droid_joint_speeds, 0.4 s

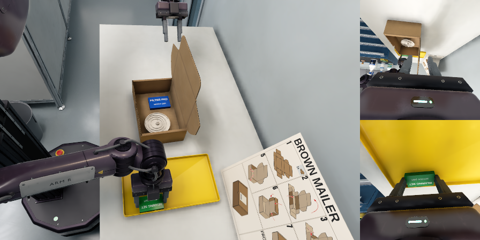R joints -13 18 -14 94 19 -82 89, 368 -318 871, -1 -30 -95, 100 -2 -1, 74. L joints 48 49 -54 70 -75 19 12, 521 209 1059, 0 -71 -71, 100 1 -1, 40. Torso joints 945. Base. Camera 309 -473 1589, 25 50 -83, 96 -22 16

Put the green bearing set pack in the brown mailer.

[-0.07, 0.13, 0.00, 0.44, 0.04, -0.34, -0.05, 0.52, 0.00, 0.00, 0.00, 0.00, 0.00, 0.00, 0.00, 0.63, 0.000, 0.000, 0.000, 0.000]
